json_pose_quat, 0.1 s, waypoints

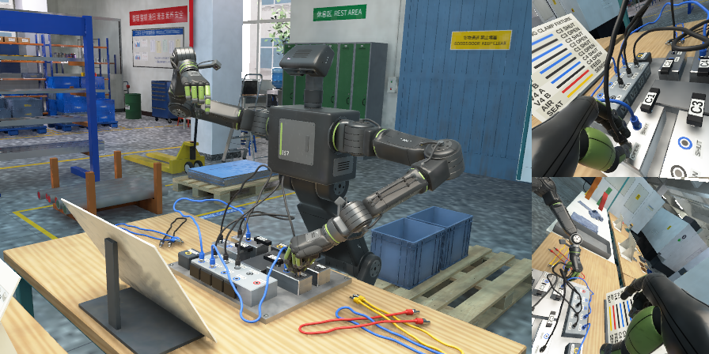R 420 -95 464, 8 24 -97, 33 91 26, 48, tips 15 3 124, 15 90 125, 6 43 74, -10 40 66, -21 39 60. L 396 299 84, -12 -31 -94, -75 65 -12, 5, tips 16 -36 123, 24 -55 125, 6 -57 125, -10 -43 56, -22 -42 51. Base. Camera 1316 1103 612, -68 -70 -23, -72 69 3
{"right": {"position": [0.420, -0.095, 0.464], "rotation": [0.021, 0.170, 0.977, 0.128], "gripper": 0.048, "thumb": [0.015, 0.003, 0.124], "index": [0.015, 0.090, 0.125], "middle": [0.006, 0.043, 0.074], "ring": [-0.010, 0.040, 0.066], "little": [-0.021, 0.039, 0.060]}, "left": {"position": [0.396, 0.299, 0.084], "rotation": [0.117, 0.401, -0.901, 0.117], "gripper": 0.005, "thumb": [0.016, -0.036, 0.123], "index": [0.024, -0.055, 0.125], "middle": [0.006, -0.057, 0.125], "ring": [-0.010, -0.043, 0.056], "little": [-0.022, -0.042, 0.051]}, "base": [0.000, 0.000, 0.000]}

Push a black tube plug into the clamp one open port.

{"right": {"position": [0.420, -0.094, 0.464], "rotation": [0.021, 0.168, 0.977, 0.127], "thumb": [0.015, 0.004, 0.124], "index": [0.015, 0.089, 0.125]}, "left": {"position": [0.395, 0.299, 0.081], "rotation": [0.119, 0.401, -0.901, 0.116], "gripper": 0.000, "thumb": [0.015, -0.049, 0.119], "index": [0.022, -0.048, 0.122], "middle": [0.006, -0.049, 0.122], "little": [-0.021, -0.042, 0.051]}, "base": [0.000, 0.001, 0.000]}
